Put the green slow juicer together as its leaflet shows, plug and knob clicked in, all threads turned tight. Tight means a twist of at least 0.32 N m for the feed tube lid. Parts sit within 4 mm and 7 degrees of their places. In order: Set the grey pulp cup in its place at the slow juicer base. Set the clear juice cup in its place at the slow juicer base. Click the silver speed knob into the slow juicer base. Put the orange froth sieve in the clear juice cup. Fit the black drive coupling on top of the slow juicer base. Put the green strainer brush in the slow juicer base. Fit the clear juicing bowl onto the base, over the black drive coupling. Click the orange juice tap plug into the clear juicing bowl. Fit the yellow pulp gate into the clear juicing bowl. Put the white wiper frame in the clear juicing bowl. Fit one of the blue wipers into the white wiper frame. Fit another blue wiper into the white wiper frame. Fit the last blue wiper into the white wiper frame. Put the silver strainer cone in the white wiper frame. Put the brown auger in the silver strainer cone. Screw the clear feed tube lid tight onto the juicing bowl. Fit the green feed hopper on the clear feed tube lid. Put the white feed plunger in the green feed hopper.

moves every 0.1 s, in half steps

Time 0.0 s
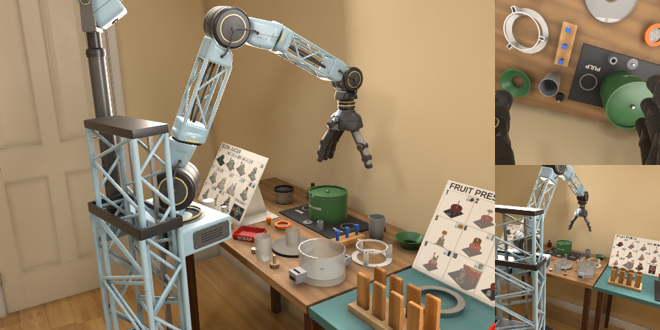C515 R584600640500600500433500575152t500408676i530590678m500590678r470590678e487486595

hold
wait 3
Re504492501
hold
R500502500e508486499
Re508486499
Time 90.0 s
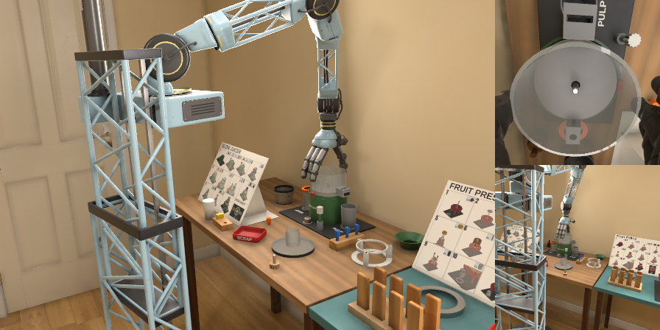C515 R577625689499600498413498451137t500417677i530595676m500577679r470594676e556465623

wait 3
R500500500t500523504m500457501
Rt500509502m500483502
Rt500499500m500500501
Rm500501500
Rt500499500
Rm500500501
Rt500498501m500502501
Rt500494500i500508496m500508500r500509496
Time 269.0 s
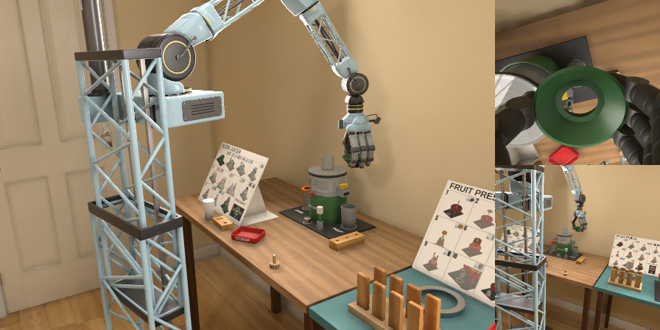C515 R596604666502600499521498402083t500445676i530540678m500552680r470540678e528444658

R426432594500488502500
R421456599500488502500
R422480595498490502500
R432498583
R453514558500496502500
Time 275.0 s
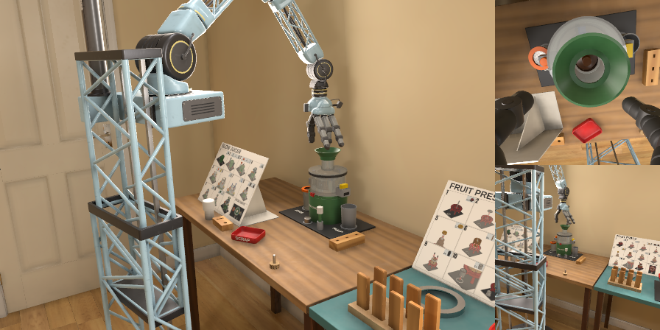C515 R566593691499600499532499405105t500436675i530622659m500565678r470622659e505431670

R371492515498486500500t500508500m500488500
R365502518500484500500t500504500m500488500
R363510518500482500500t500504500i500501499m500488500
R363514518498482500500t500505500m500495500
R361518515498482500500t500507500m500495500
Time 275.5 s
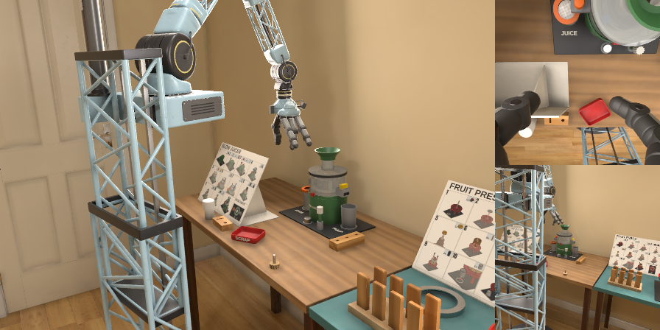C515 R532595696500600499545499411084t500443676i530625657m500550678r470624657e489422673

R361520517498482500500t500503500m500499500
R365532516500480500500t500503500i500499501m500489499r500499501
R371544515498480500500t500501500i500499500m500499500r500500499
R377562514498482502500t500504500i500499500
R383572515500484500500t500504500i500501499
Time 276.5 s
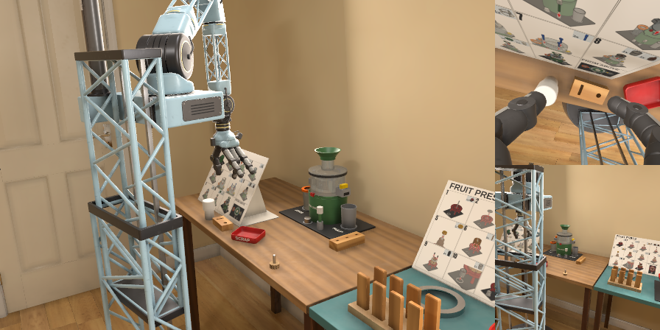C515 R471627703502600497568496427075t500449676i530625656m500548678r470625657e466440697

R396578513502490500500
R409570510500492500500
R428560507500494500500
R455548504
R482538501
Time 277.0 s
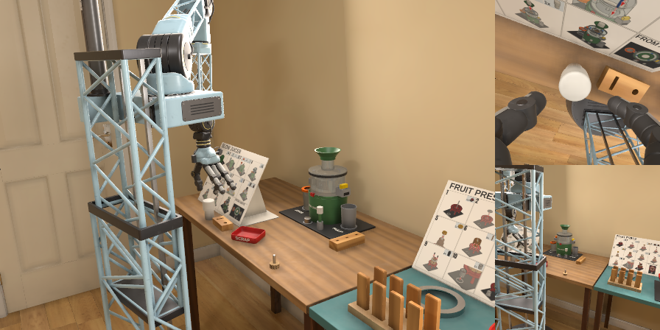C515 R453642705503600497572496431075t500449676i530625657m500548678r470625657e455457707

R500522500
hold
R500500500
hold
hold
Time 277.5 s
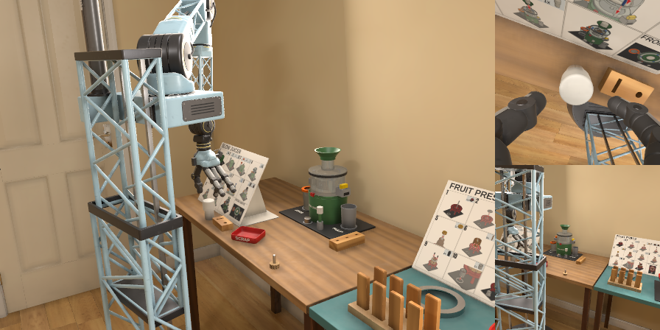C515 R453644705502600498572497431075t500449676i530625656m500548678r470625657e456460708

R500514498t500503500m500497500
R500528498502498500500i500499501m500496500r500499501
R500540500t500509499i500495504m500486498r500497503
R502540502t500502500i500499500m500498500r500499500
R500536500t500505500i500499501m500493500r500499500
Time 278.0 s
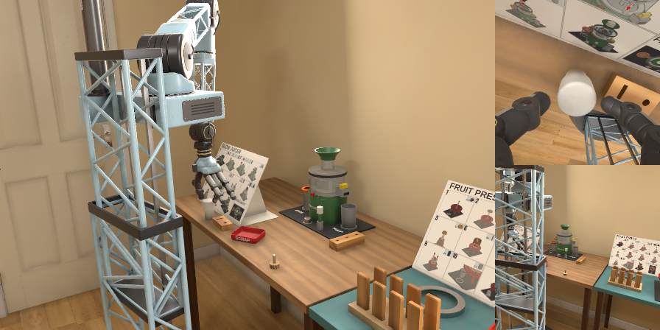C515 R453652705502600498573497431062t500455675i530622659m500540677r470622659e460467710

R500526500t500499501i500503498m500505501r500502498
R500514500
hold
Rt500499500
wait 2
Rt500504500m500497500
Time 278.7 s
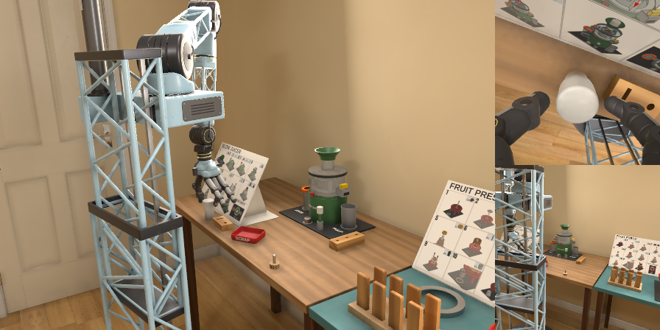C515 R453654705502600498573497431067t500454676i530624658m500544678r470625657e461470711

R500500498t500505500m500495500
Rt500505500
Rt500505500m500495500
Rt500505500m500495500
Rt500505500m500495500
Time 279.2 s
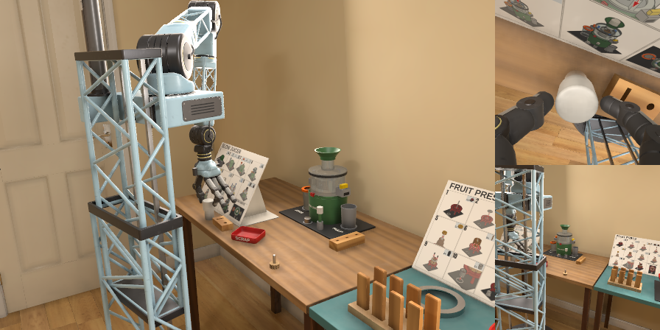C515 R453655705502600498573497431055t500460676i530624658m500538678r470625657e461470711

Rt500505500m500495500
Rt500506500m500495500
Rt500502500m500495500
Rt500504499m500494499r500499501
Rt500511497i500497502m500482495r500493506
Rt500519494i500493506m500473490
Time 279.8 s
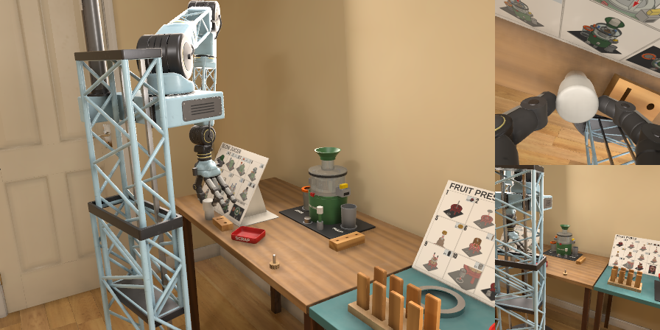C515 R453655705502600498573497431046t500464676i530621660m500533678r470622659e461470711

Rt500520494i500490508m500471490r500493506
Rt500521494i500492506m500470490r500492506
Ri500494504r500492506
Ri500497502r500492506
Rr500492505
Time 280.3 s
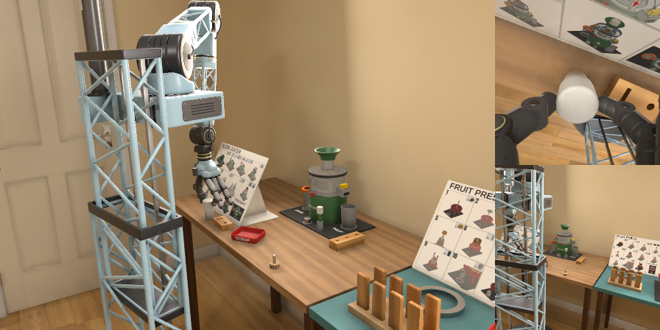C515 R453655705502600498573497431044t500465676i530606672m500532678r470611668e461470711

Ri500502499r500492505
Rr500493504
Rr500493504
R502488498
R504468499r500495503
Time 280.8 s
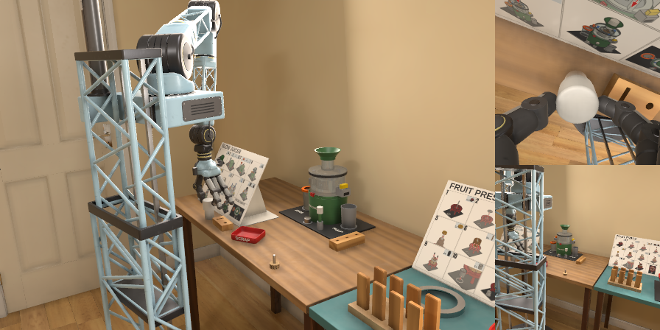C515 R453653705502600498573497431044t500465676i530608670m500532678r470601674e461470711

R519440497
R542416493
R567400492
R579392490
R583388489498502500500
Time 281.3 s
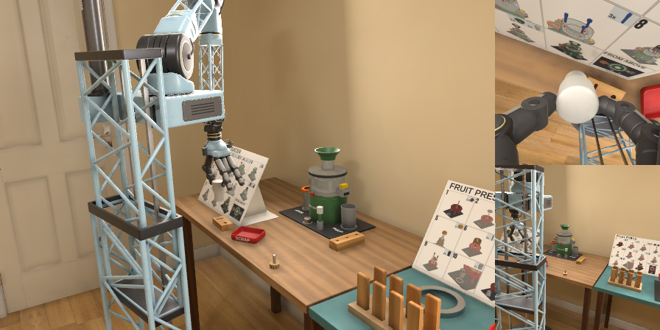C515 R467631704502600499573498431044t500465676i530608670m500532678r470598675e465449702

R583388489
R583388489
R585390489500502500500e505404428
R585388489e500410425
R585390489e493416426
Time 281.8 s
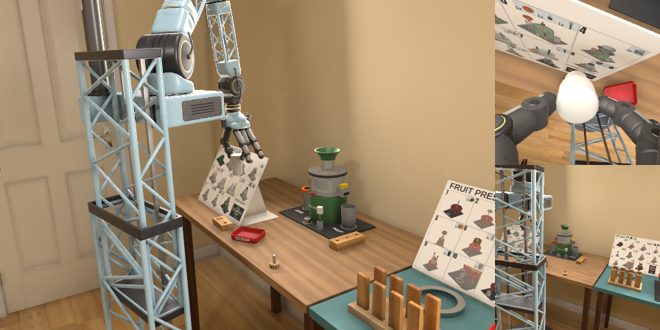C515 R488603701502600499572498430044t500465676i530608670m500532678r470598675e468424684

R585392489498502500500e489426429
R589396490e492436431
R602410488e505452440
R617430485498502500500
R629454485
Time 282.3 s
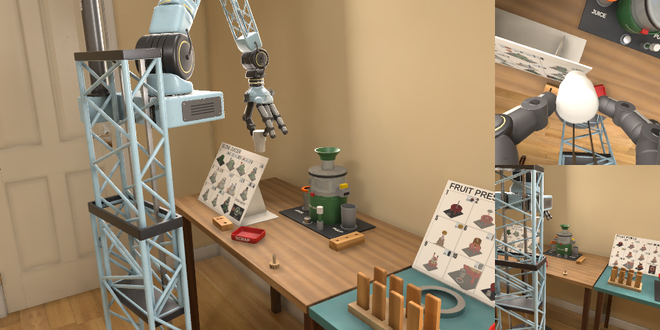C515 R513580697502600498570497429044t500465676i530608670m500532678r470598675e469409667

R635472484
R637482482500502500500
R638484480
R638486480500504498500
R637486482
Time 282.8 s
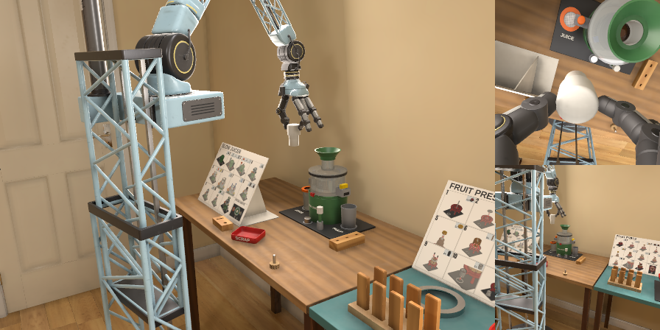C515 R547576693502600498569497428044t500465676i530608670m500532678r470598675e485412663

R635490482
R635496482500502500500
R619514483
R590534488
R552544495
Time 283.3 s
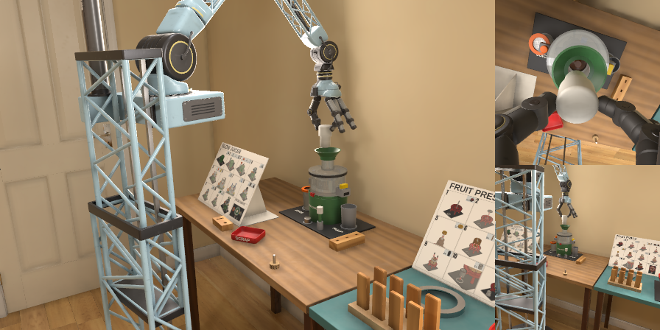C515 R576579689501600497568497427044t500465676i530608670m500532678r470598675e503422662

R521542498
R502532500
hold
hold
hold
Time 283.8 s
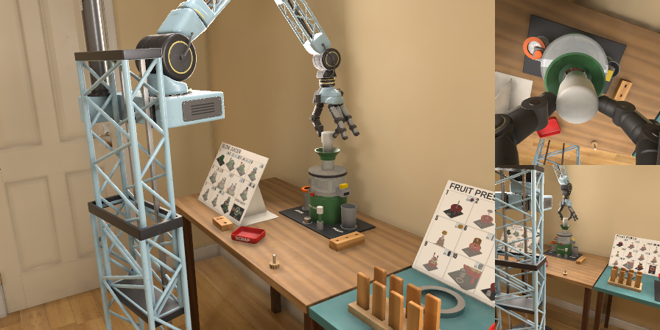C515 R577584689502600498568497427044t500465676i530608670m500532678r470598675e507427664

hold
hold
R498504500500500498500
R498508502503500496500
R496512501
R500510502
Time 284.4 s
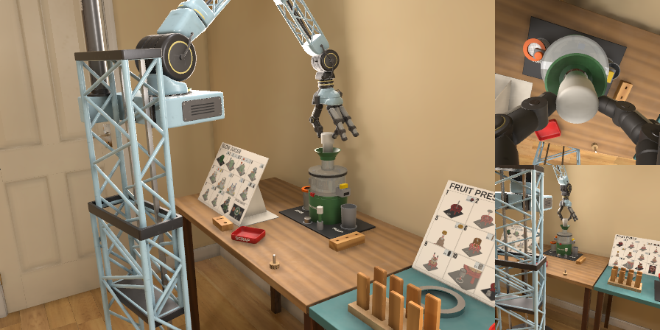C515 R577586689504600499568497427044t500465676i530608670m500532678r470598675e507427664

R500510500
R500510500
R500512500
R500510500
R502510500
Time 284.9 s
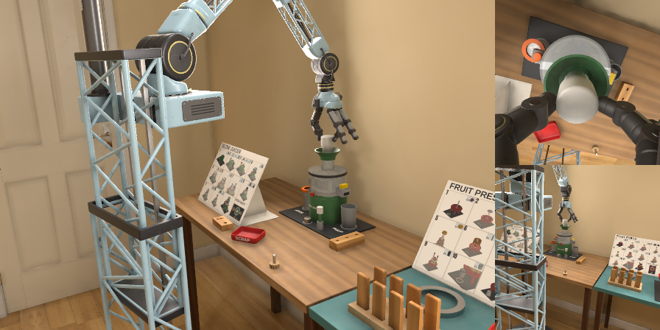C515 R577589689503600499568497427044t500465676i530608670m500532678r470598675e508428665

R500510500
R500512500
R500512500
R500512500
R500510500
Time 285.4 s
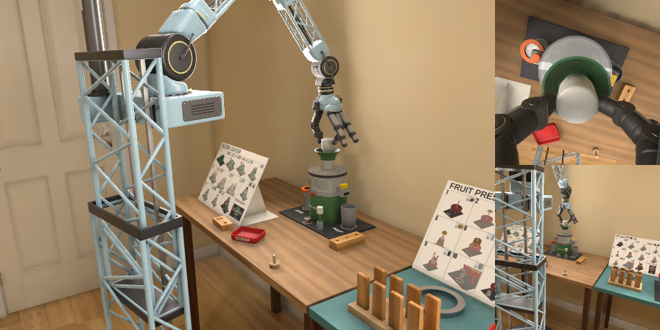C515 R577592689504600499568497427044t500465676i530608670m500532678r470598675e509430666

R498510500
R500510500
R500510500
R500510500
R498512500
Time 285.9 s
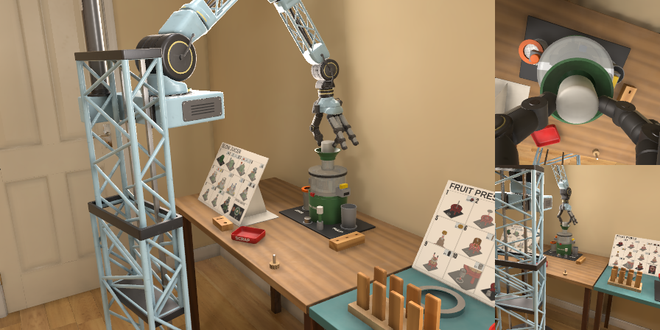C515 R577594689503600499568497427044t500465676i530608670m500532678r470598675e511432666

R498512498
R500512500
R500510500
R500510500
R500510500
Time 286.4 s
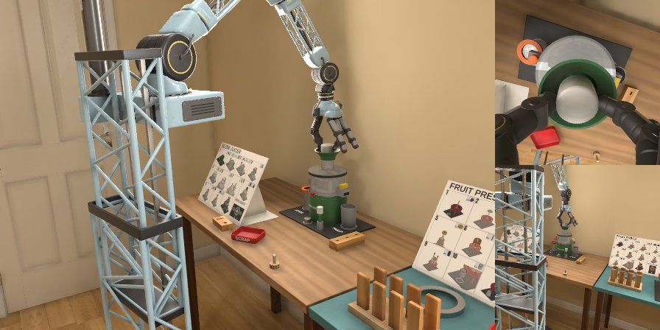C515 R577597689504600499568497427044t500465676i530608670m500532678r470598675e512434667

hold
hold
R500500500
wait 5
Rt500510498m500484496
Rt500501500m500499500
Rt500499500m500501500
hold
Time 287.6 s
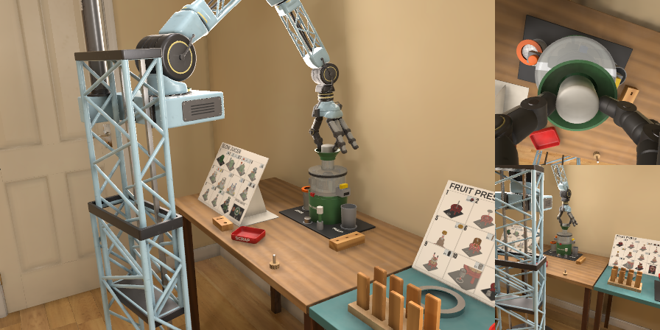C515 R577598690504600499568497427048t500463676i530608670m500535678r470598675e512434667

Rt500499500
Rt500499500m500501500
Rt500495500i500501499m500504500r500502499
Rt500492500i500509494m500507500r500514492
Rt500493500r500515491
Ri500511492r500513491
Ri500510492m500501500r500507495
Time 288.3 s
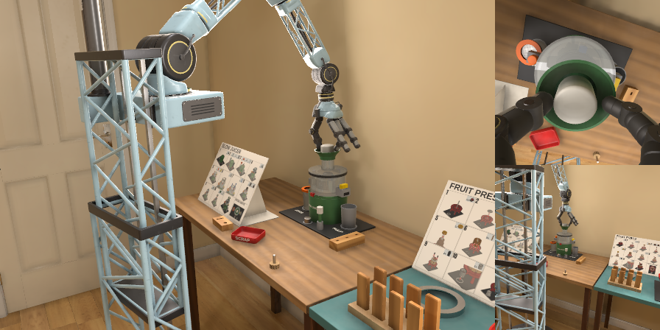C515 R577598689504600499568497427059t500458676i530616664m500541678r470612668e512434667

Rt500496500i500508493r500513489
hold
Rr500510492
Rt500496500i500504496r500505496
Rr500505496
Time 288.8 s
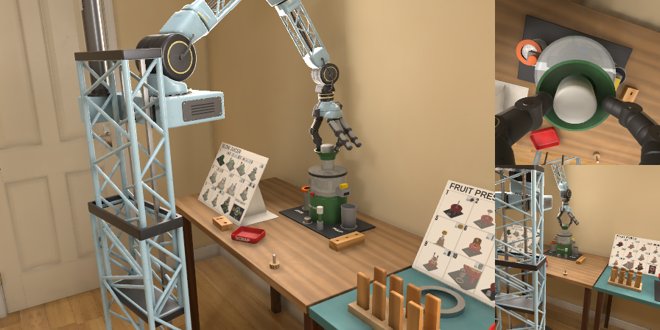C515 R577598689504600499568497427060t500458675i530620661m500541678r470622659e512434667

Rt500495501r500502498
hold
R500498500t500493501m500502500
R498478500t500489501m500507501
R494454497t500484500m500510500
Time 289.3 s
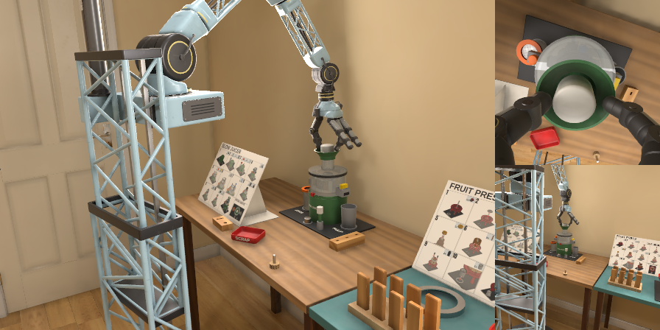C515 R577596689503600499568497427065t500454676i530621660m500543678r470624657e512433667

R473428483t500483500m500511500
R448416462t500490500m500511500
R425412446t500492500m500511500
R412420435t500493500m500512500
R414438437t500492500m500510500
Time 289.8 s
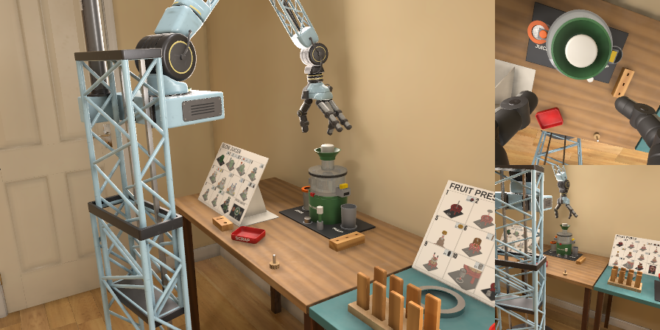C515 R563577680504600500568497427098t500438676i530621660m500559678r470624657e498414657

R425454446498500502500
R444472459
R462486473
R480496486
R493500495
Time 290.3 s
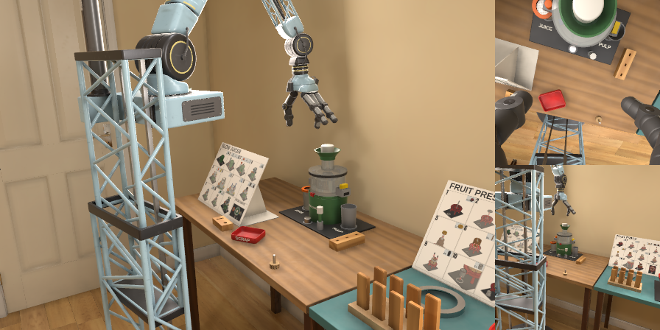C515 R550570671504600499568497427110t500432676i530621660m500565678r470624657e488405650

hold
hold
hold
hold
hold
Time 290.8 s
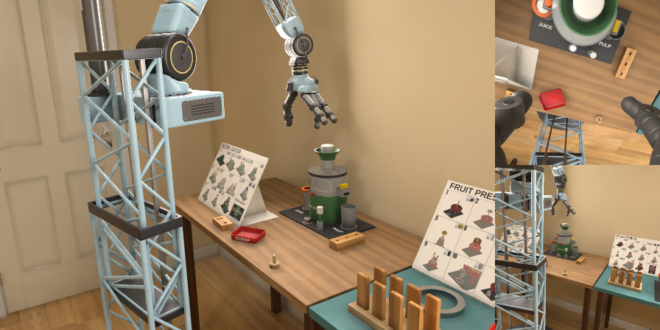C515 R550570671504600499568497427110t500432676i530621660m500565678r470624657e488405650

hold
hold
hold
hold
hold
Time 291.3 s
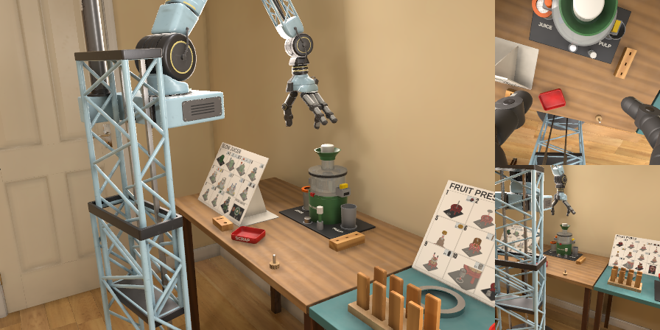C515 R550570671504600499568497427110t500432676i530621660m500565678r470624657e488405650

done
